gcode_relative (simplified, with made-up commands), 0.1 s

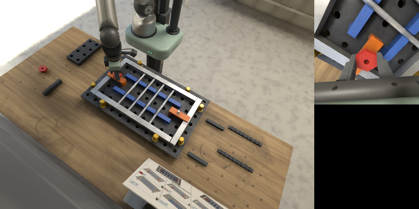R 443 128 101, 0 0 -100, 74 67 0, 37. Base. Camera 829 557 807, -44 -22 -87, -55 83 7

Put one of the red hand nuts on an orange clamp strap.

G91 G1 X-0.1 Y-0.5 Z-0.1 A0.0 B0.0 C-11.1 S27.0
